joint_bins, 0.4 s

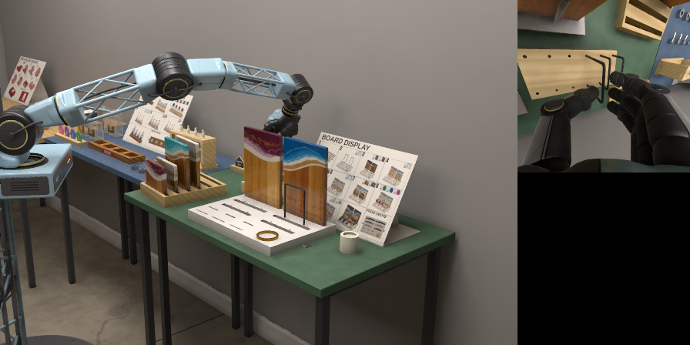R joints 1 68 37 43 -7 82 -106, 890 289 178, -26 39 -88, -50 73 47, 16, tips 0 -21 175, 30 18 178, 0 18 178, -30 18 178. Torso joints 527. Base. Camera 595 -2060 812, 10 95 -29, 99 -10 0

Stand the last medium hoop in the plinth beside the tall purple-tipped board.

128 129 128 134 128 121 128 27 128 128 128 128 128 128 128 128 128 128 128 128 128 128 128 128
